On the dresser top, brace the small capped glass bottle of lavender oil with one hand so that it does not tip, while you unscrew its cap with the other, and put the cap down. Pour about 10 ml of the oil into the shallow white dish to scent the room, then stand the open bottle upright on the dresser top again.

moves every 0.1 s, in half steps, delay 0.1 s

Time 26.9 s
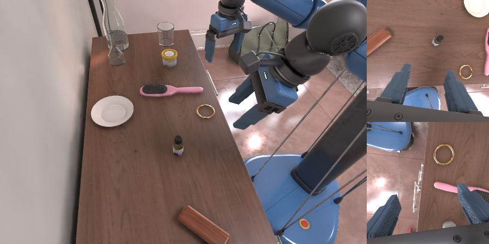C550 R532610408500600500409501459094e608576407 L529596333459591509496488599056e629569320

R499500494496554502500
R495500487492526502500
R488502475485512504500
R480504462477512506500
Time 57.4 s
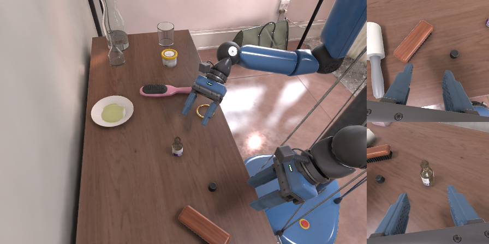C550 R509640365454557432417500556062e616610407 L542632302439579492511518598050e653610315

done
